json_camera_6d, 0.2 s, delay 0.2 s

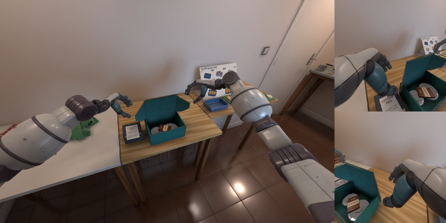R 161 -98 835, -56 70 44, -51 -71 48, 66, tips 21 15 153, 30 101 155, 6 101 155. L -224 -12 726, 53 46 71, 12 79 -60, 66, tips 21 -14 153, 30 -101 155, 6 -101 155. Base. Head -7 39. Camera 680, 0 -78 -63
{"right": {"position": [0.161, -0.098, 0.835], "rotation": [-0.652, -0.041, -0.757, -0.514, -0.710, 0.482], "gripper": 0.066, "thumb": [0.021, 0.015, 0.153], "index": [0.030, 0.101, 0.155], "middle": [0.006, 0.101, 0.155]}, "left": {"position": [-0.224, -0.012, 0.726], "rotation": [0.841, -0.402, -0.363, 0.120, 0.792, -0.599], "gripper": 0.066, "thumb": [0.021, -0.014, 0.153], "index": [0.030, -0.101, 0.155], "middle": [0.006, -0.101, 0.155]}, "base": [0.000, 0.000, 0.000], "head": [-0.122, 0.681]}

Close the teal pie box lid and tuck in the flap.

{"right": {"position": [0.159, -0.114, 0.850], "rotation": [-0.569, 0.181, -0.802, -0.685, -0.644, 0.341], "gripper": 0.066, "thumb": [0.021, 0.014, 0.153], "index": [0.030, 0.101, 0.155], "middle": [0.006, 0.101, 0.155]}, "left": {"position": [-0.238, -0.029, 0.743], "rotation": [0.890, -0.141, -0.433, -0.134, 0.827, -0.545], "gripper": 0.066, "thumb": [0.021, -0.015, 0.153], "index": [0.030, -0.101, 0.155], "middle": [0.006, -0.101, 0.155]}, "base": [0.000, 0.000, 0.000], "head": [-0.123, 0.681]}
